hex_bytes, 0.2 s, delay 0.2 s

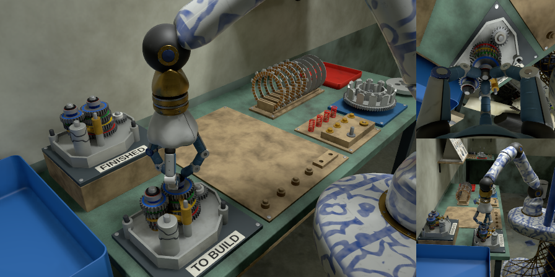R -72 418 555, -1 100 0, 82 1 -57, 18, tips 0 -18 132, 15 8 132, -14 8 132. Base. Camera 528, -1 51 86, 100 3 0

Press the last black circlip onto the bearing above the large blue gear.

800800800800800800D778007E38058138068017E080D803800800800
